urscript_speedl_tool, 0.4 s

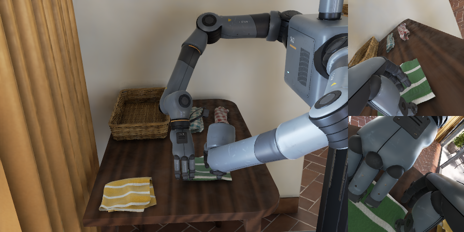R 19 614 966, 0 99 11, 4 11 -99, 33, tips 17 22 124, 26 72 125, 6 72 125, -15 72 121. L 116 611 962, -3 99 12, 4 12 -99, 33, tips 17 -22 124, 26 -71 125, 6 -72 125, -15 -72 121. Base. Camera 648, -2 40 92, 100 4 0

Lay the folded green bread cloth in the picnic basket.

speedl(in_tool([0.003, 0.003, 0.021, 0.00, 0.00, 0.00]), a=5) # right
rq_move(166) # right
set_thumb([0.000, 0.000, 0.000]) # right
set_index([0.000, 0.000, 0.000]) # right
set_middle([0.000, 0.000, 0.000]) # right
set_ring([0.000, 0.000, 0.000]) # right
speedl(in_tool([0.003, 0.000, 0.025, 0.00, 0.00, 0.00]), a=5) # left
rq_move(168) # left
set_thumb([0.000, 0.000, 0.000]) # left
set_index([0.000, 0.000, 0.000]) # left
set_middle([0.000, 0.000, 0.000]) # left
set_ring([0.000, 0.000, 0.000]) # left
set_base([0.000, 0.000, 0.000])
